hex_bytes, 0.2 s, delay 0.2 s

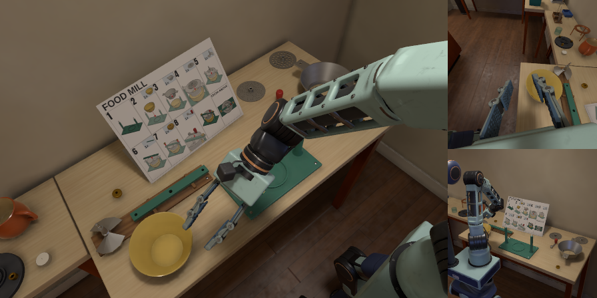R -93 599 213, -61 65 -45, -74 -25 63, 50. Base. Camera 850, -7 82 57, 100 8 0

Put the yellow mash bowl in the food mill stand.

6A87EA9937F680380AA3E800800800
